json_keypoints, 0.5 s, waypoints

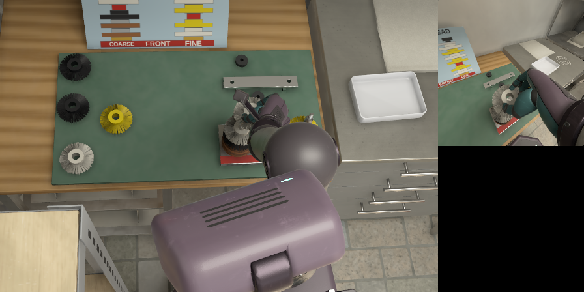R 419 -9 260, 41 29 -86, 58 -81 0, 22, tips 14 21 124, 14 71 125, 7 45 63, -10 43 56, -22 42 51. Base. Camera -134 249 1411, 37 -13 -92, -15 -99 8
{"arm": {"points": [369.9, -44.4, 363.9, 406.4, 8.0, 260.1, 430.9, -26.3, 260.0], "thumb": [14.4, 20.6, 124.2], "index": [14.2, 70.9, 125.2], "middle": [6.8, 44.7, 63.1], "ring": [-9.9, 42.9, 56.1], "little": [-22.1, 41.8, 51.1]}, "base": [0.0, 0.0, 0.000]}

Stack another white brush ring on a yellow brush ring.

{"arm": {"points": [357.3, -157.0, 364.4, 410.5, -126.6, 260.3, 418.5, -153.4, 260.3], "thumb": [15.6, 37.7, 120.1], "index": [17.0, 52.4, 120.5], "middle": [6.8, 44.3, 63.1], "ring": [-9.9, 43.3, 55.6], "little": [-21.9, 42.2, 51.2]}, "base": [-0.2, -0.4, 0.000]}
